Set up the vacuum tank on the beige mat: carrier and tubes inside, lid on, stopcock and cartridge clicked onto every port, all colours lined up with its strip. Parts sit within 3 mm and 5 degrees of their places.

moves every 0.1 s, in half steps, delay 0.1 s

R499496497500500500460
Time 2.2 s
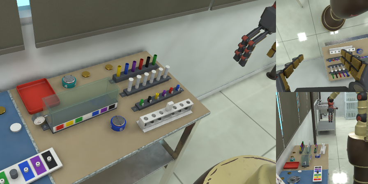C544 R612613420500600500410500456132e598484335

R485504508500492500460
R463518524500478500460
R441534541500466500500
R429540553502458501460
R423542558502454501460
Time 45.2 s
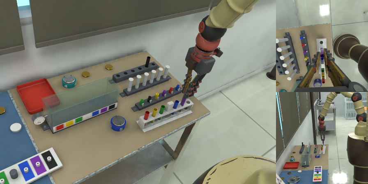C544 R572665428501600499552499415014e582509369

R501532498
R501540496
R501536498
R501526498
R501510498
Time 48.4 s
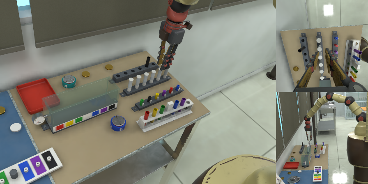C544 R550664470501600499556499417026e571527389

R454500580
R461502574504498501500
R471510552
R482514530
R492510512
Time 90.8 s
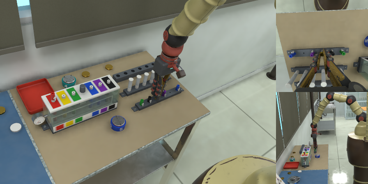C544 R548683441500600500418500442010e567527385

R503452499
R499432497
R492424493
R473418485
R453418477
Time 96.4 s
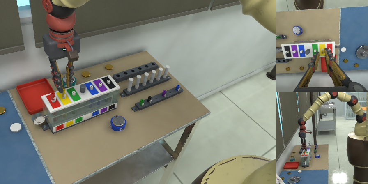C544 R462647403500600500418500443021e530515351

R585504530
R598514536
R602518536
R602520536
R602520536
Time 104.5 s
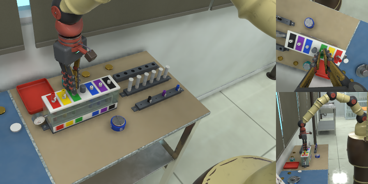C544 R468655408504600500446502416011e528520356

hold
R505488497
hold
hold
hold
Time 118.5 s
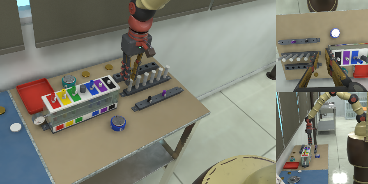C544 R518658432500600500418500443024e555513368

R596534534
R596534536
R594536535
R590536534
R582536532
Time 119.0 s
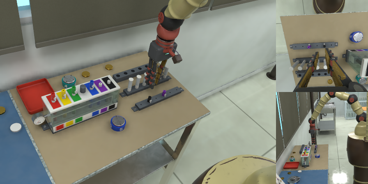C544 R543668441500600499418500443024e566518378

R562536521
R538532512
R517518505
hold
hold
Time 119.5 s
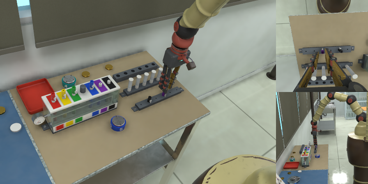C544 R557677447500600500418500443024e572525385

R499496496500498500500
hold
hold
hold
hold
hold
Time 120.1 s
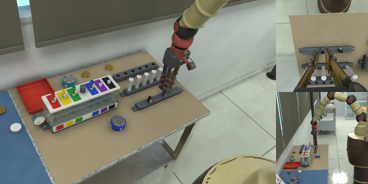C544 R557677447500600500419500442024e572525385

R499498497
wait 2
R501496498
hold
R501502498
R501514498
R501522498
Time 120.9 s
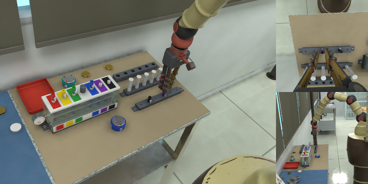C544 R557678447500600500419500442024e572525385

R501522498
R501514498502502501483
R501506498
R501500498
hold
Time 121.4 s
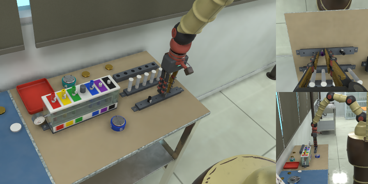C544 R557683447500600500418500443024e571528387

hold
hold
hold
hold
hold
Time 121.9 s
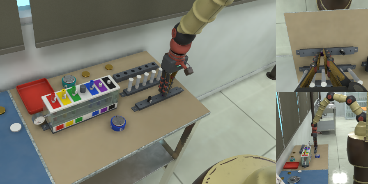C544 R557683447500600500418500443010e571528387

R501476498500500500496
R499454497
R483442493
R464444482
R434446476
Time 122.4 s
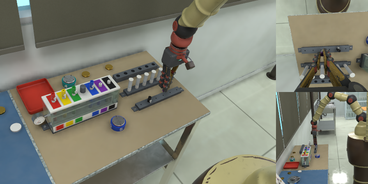C544 R554674446500600500418500443010e572523384

R416448468
R406450465
R404452464
R404452464
R407454463
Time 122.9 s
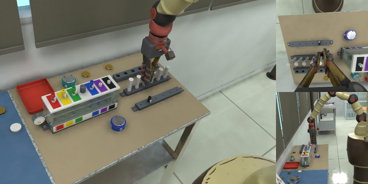C544 R531662438501600501418501443010e561515374

R406454465
R406454465
R406454465
R406456465
R412464467
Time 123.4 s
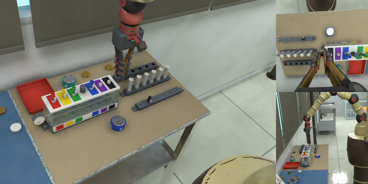C544 R505650428501600501418501443010e551511364

R423476472
R448496480
R472512489
R491512495
hold
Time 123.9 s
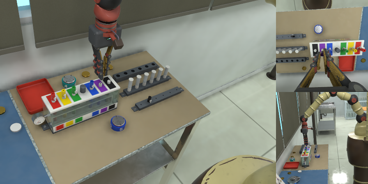C544 R490649423501600500418500443010e543512361

hold
hold
R503496499500498500500
R503498499
R503504499
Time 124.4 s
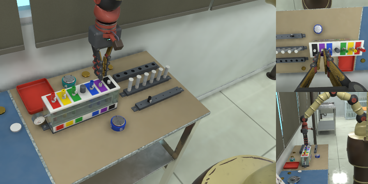C544 R489649423500600500418500442010e543513361

R503514499
R503518497
R503518497
R503520499
R503526499
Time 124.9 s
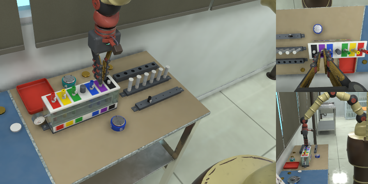C544 R489653423500600500418500442010e542514362

R503524499
hold
R503514499
R503498499
R503490499
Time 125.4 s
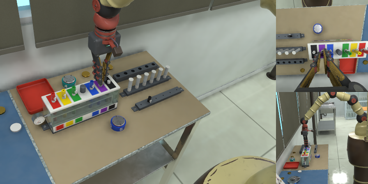C544 R489654423500600500419500442010e541516363

hold
hold
hold
hold
R503494499500500500500
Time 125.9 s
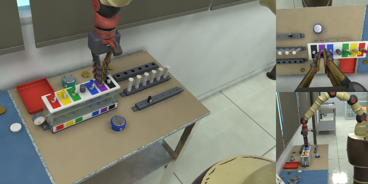C544 R489654423500600500419500442010e541515362

hold
hold
R503498499500500500510
R503502499500500500511
hold
hold
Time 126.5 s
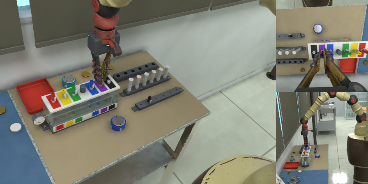C544 R489654423501600500419501442010e541515362

hold
hold
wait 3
R504496499
hold
hold
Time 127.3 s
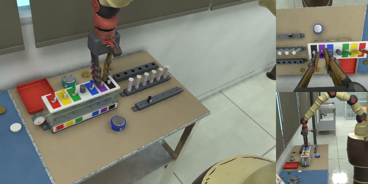C544 R489654423501600500419501442021e541515363

hold
R503472497
R505448497
R516448503
R532470506500500500503
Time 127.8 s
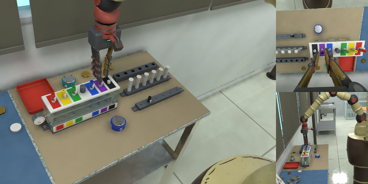C544 R490648423501600501419501442021e543512361

R555498513
R573518520
R588536521
R592544522
R594548521500500500500
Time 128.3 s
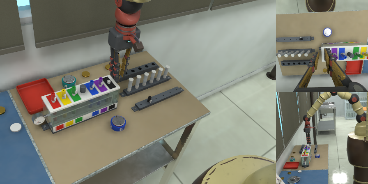C544 R507652427500600500419500442024e550510363

R594548521
R592548522
R590550521
R586554520
R576558517
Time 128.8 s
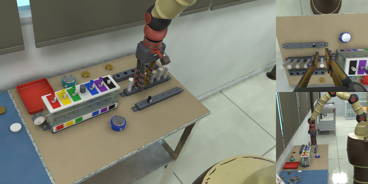C544 R531666433500600500419500442024e559515372

R553554512
R527542506
R510522501
hold
hold
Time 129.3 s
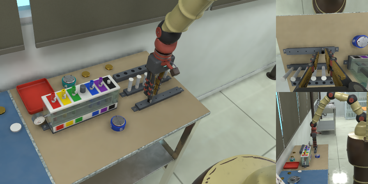C544 R541677436500600500419500442024e563522379

hold
hold
R500498500
hold
R501498498
hold
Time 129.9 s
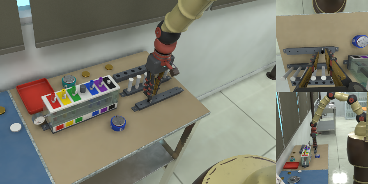C544 R540677436501600500419501442024e563522379

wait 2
R503508499
R503520499
R503524499499500502500
R500518500499500502483
R501512498
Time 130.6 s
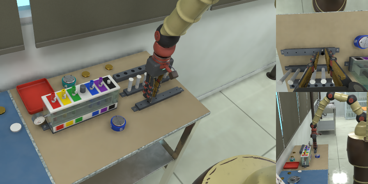C544 R540681435500600500419500442024e562525381

R501504498
hold
hold
R503498499
hold
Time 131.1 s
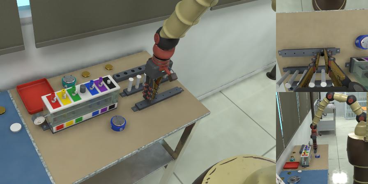C544 R540683435500600500419500442014e562526381

hold
hold
R503476499
R501454498500500500492
R486436498
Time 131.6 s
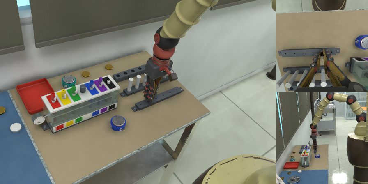C544 R540682435500600500419500442010e562525381

R469434492
R445432489
R427434486
R415436484
R411440483
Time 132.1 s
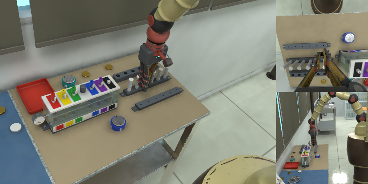C544 R529665434500600500419500442010e559516372

R413442484
R415442484
R419448485
R425458485
R447480488
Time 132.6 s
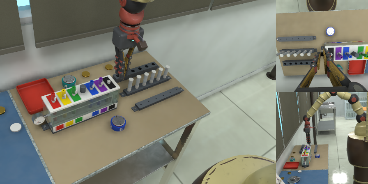C544 R506650430500600500419500442009e550511365

R469496492
R489504496
hold
hold
hold
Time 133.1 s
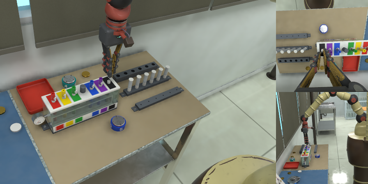C544 R497649428500600500419500442009e546512364

hold
hold
R503508499502498501500
R501516498502496501500
R501520496501496503500
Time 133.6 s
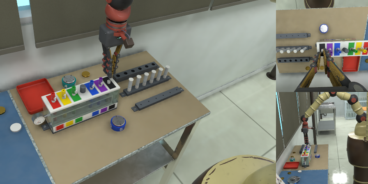C544 R497650428500600500419500441009e546513364

R501516498
R504522499
R504528499500500500500
R503522499
R503518497
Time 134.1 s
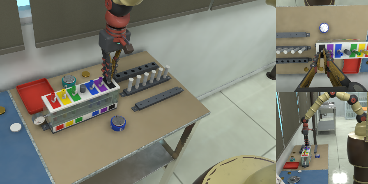C544 R497654428499600501420500440009e545515365

R503504497
R503492497
R503488497
hold
hold
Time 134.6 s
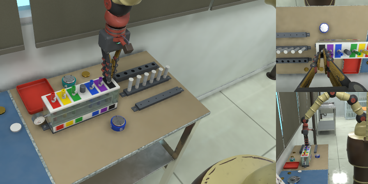C544 R497654428499600501420500440009e545515365

hold
hold
R502494501
hold
hold
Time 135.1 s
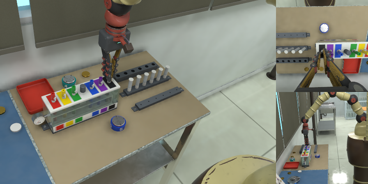C544 R497654428500600501420500440009e545514365

R503500499499500502510
R503502499499500502511
R503502499
R503498499500500500500
hold
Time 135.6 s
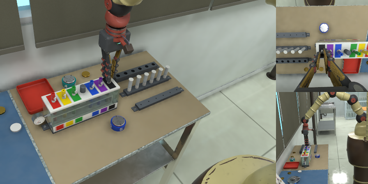C544 R497654428499600501420500440017e545515365

hold
hold
R503476499
R501456496
R490450491
R479464479
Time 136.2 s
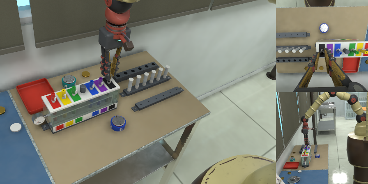C544 R496650428499600501420500440021e546512363

R456476467500494500500
R438484456498486499500
R428492448498484499500
R427498446500484500500
R430502447500484500500
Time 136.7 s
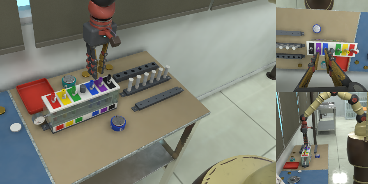C544 R483645419500600500425500434021e541511358

R439504452500486500500
R456510466
R473514479499498502500
R490512491
hold
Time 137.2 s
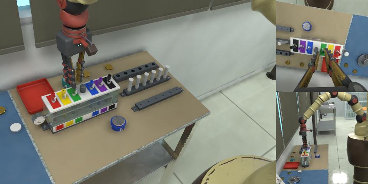C544 R469648408501600501431501427021e533514354

hold
hold
hold
hold
R502514501500498500500
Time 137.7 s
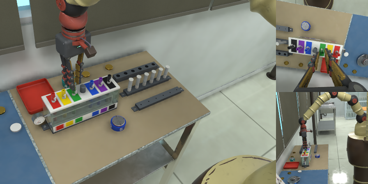C544 R468648408500600500431500427021e532515354

R502528501500498500487
R504524499
R502508501
hold
hold
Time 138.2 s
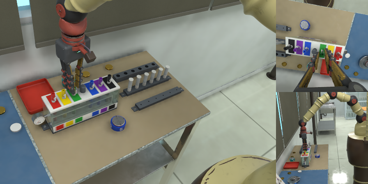C544 R468653408500600500432500427020e531517355

hold
hold
R503496499
hold
hold
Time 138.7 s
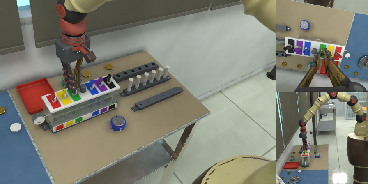C544 R468653408500600500432500427011e531517355

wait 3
R505494497
hold
hold
R503496499498510499500
R503496499498522499500
R503496499500528500500
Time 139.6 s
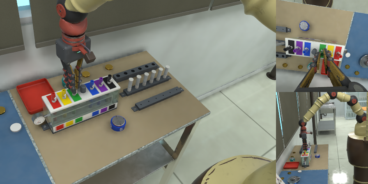C544 R468653408500600500428500430011e531517355

R503494499502528501500
R503494499500528500500
R503494499500528500490
R503496499500528500500
R503496499499526502500
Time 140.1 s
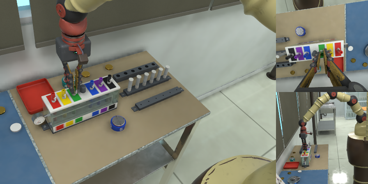C544 R468653408501600500413500451011e531517355

R503496499499516502500
hold
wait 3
R503496499500502500510
hold
R503496497
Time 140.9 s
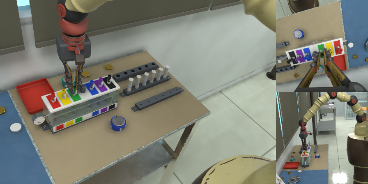C544 R468653408500600500408500460010e531517355

R503496497500500500500
hold
hold
hold
hold
R503470499
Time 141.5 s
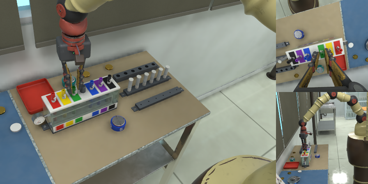C544 R468653408500600500408500460020e531517355

R504446501
R514446509
R528466517500496500508
R536482526500478500500
R537490528500456500500
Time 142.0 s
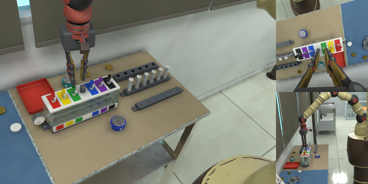C544 R472644410500600500410500457020e535513354

R542498532500444500500
R550500536500440500500
R556502542500440500500
R559504545500440500500
R561508546502440501500
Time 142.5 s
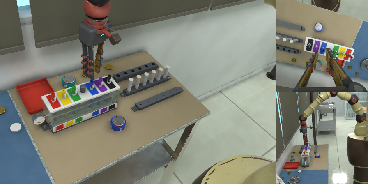C544 R484645420500600499443499418028e541512358

R561508546502440501500
R561506546501440498500
R562506544501440498500
R562506544502440501500
R561506546502442501500
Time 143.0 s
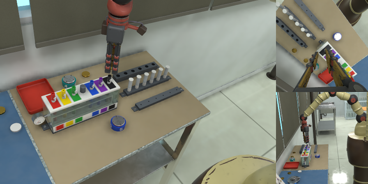C544 R500648433500600500496500400028e547513365

R558510543500442500500
R553516539500440500500
R546522535502440501500
R541530529502444501500
R537546524503464499500
